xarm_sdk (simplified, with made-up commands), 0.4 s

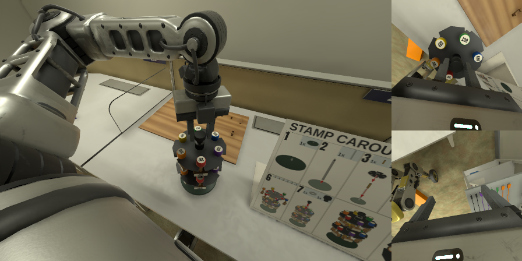R 57 -572 282, 0 0 -100, 0 -100 0, 110. L 316 155 233, 0 0 -100, 68 -73 0, 36. Base. Head 31 45. Camera 110 43 482, 61 37 -70, 52 -85 0
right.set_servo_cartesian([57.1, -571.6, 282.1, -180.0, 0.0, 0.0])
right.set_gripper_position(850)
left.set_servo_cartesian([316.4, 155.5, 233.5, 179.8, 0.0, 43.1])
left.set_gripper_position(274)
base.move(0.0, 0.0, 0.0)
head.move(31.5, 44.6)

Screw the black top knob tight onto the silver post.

left.set_servo_cartesian([315.9, 155.9, 233.5, 179.8, 0.0, 42.5])
left.set_gripper_position(205)
head.move(31.4, 44.6)
